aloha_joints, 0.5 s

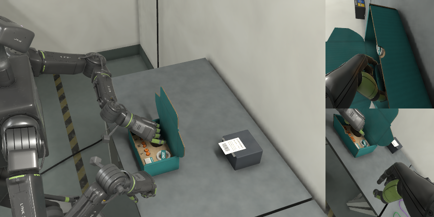R joints -11 58 35 128 78 -88 -5, 348 -368 133, 0 0 -100, 90 44 0, 7, tips 15 31 124, 15 62 125, 6 44 74, -10 40 66, -21 39 59. L joints 68 13 -91 105 14 -77 23, 498 -51 44, 60 35 -72, -50 87 0, 51, tips 15 -2 124, 15 -91 125, 6 -45 63, -10 -42 56, -22 -42 51. Torso joints 368. Base. Camera 194 -1085 1165, 23 71 -67, 95 -31 0
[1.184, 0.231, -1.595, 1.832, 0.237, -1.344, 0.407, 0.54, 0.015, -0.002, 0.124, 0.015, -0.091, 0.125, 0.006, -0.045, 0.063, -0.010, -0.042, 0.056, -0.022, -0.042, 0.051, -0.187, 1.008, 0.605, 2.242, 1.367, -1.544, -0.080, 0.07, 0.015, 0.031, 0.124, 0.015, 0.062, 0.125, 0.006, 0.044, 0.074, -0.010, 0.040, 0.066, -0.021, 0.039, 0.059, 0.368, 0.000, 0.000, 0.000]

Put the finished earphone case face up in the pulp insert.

[1.187, 0.228, -1.592, 1.829, 0.242, -1.345, 0.405, 0.59, 0.015, 0.002, 0.124, 0.015, -0.094, 0.126, 0.006, -0.045, 0.063, -0.010, -0.042, 0.056, -0.021, -0.041, 0.052, -0.187, 1.008, 0.605, 2.242, 1.367, -1.544, -0.080, 0.07, 0.015, 0.031, 0.124, 0.015, 0.062, 0.125, 0.006, 0.044, 0.075, -0.010, 0.040, 0.066, -0.021, 0.039, 0.060, 0.368, 0.000, 0.000, 0.000]
